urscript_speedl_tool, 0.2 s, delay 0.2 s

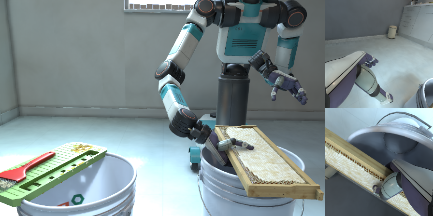R 269 320 759, 97 -16 -19, 15 99 -4, 31, tips 15 34 121, 21 89 123, 4 71 123, -12 81 119, -28 83 106. L 500 208 1035, -12 75 -65, -98 0 19, 93, tips 15 10 122, 21 -103 119, 4 -105 123, -13 -106 119, -28 -102 98. Camera 705, 0 24 97, 100 -2 0

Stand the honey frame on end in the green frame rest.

speedl(in_tool([0.001, -0.001, -0.005, 0.00, 0.00, 0.00]), a=5) # right
rq_move(234) # right
set_thumb([0.000, 0.011, -0.001]) # right
set_index([0.000, -0.015, 0.000]) # right
set_middle([0.002, -0.017, -0.005]) # right
set_ring([0.000, -0.016, 0.000]) # right
set_little([-0.001, -0.005, 0.001]) # right
speedl(in_tool([0.002, 0.003, 0.002, 0.00, 0.00, 0.00]), a=5) # left
rq_move(0) # left
set_thumb([0.000, 0.000, 0.000]) # left
set_index([0.000, 0.000, 0.000]) # left
set_middle([0.000, 0.000, 0.000]) # left
set_ring([0.000, 0.000, 0.000]) # left
set_little([0.000, 0.000, 0.000]) # left
